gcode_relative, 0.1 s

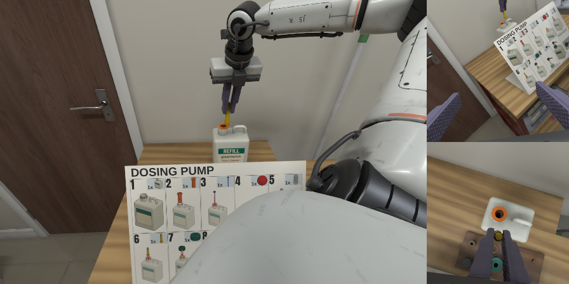R 375 -578 293, 24 -24 -94, -72 -69 0, 14. L 425 120 348, 12 -87 -48, -98 -3 -21, 128. Head -58 35. Camera 116 -74 560, 43 -69 -58, -85 -53 0

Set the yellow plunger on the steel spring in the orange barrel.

T1 G91 G1 X9.8 Y-9.0 Z-2.4 A0.0 B0.0 C0.0 S9.5
